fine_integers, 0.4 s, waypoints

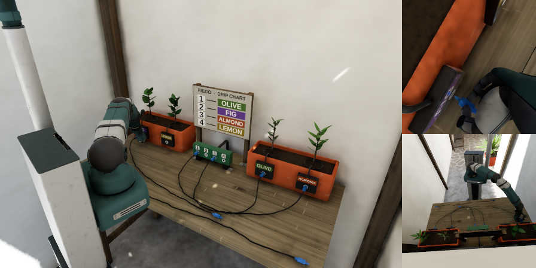R 484 658 52, 11 83 -54, 21 -55 -80, 3, tips 18 33 107, 18 58 109, 7 46 62. Base. Camera -192 -739 847, 58 67 -46, 75 -66 -1
48428,65765,5177,-21489,-1690,-2472,347,1791,3341,10657,1836,5795,10866,665,4581,6162,0,0,0

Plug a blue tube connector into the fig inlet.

48701,65795,5245,-21455,-1684,-2492,0,1903,4347,10149,2048,4689,10242,668,4584,6153,21,0,0
